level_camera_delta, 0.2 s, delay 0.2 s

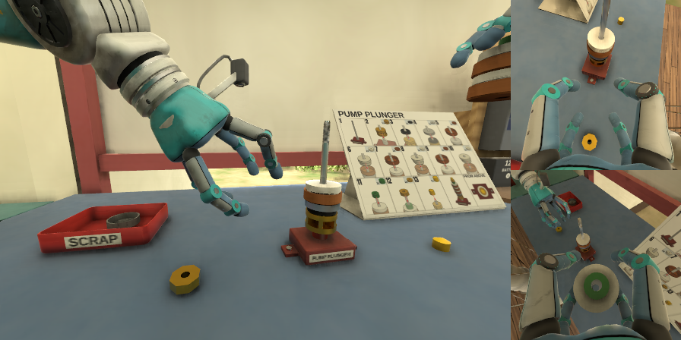R 281 -87 227, -67 64 37, 73 53 42, 67, tips 0 -37 123, 37 0 123, 0 43 123, -43 0 123. L -11 57 222, 60 76 25, 78 -50 -37, 65, tips 0 42 124, 38 0 123, 0 -37 123, -38 0 124. Base. Head 8 10. Camera 179, 0 17 99, 100 0 0

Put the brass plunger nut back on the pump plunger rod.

R438504516500501499485t500500500i500500500m500459484r540500485 L470521490479483524470t500484497i479500495m500521495r522500495 B500500500
